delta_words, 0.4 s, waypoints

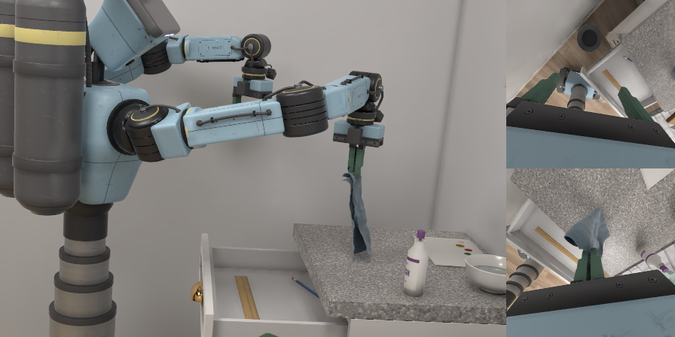R 273 366 1706, 0 100 0, 92 0 -40, 3. L 16 308 1999, 0 100 0, 66 0 -75, 110. Camera 1380, 2 21 98, 100 -8 0

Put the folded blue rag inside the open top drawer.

R left 86 up 12 near 85 cw 29 close 3 L right 0
